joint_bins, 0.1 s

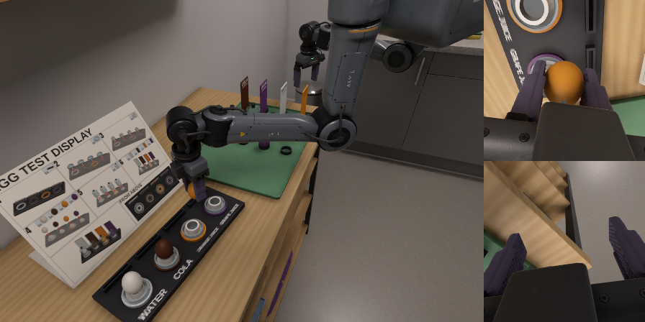R joints 17 -3 -11 80 -1 -97 12, 523 -148 92, 0 0 -100, 0 -100 0, 94. L joints -3 -2 61 107 7 -104 28, 203 577 104, 0 -1 -100, 100 10 0, 41. Torso joints 606. Base. Camera -367 797 680, 65 -43 -63, -58 -81 -4

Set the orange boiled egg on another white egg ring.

128 128 128 128 128 128 128 255 131 131 138 121 127 130 119 99 128 128 128 128
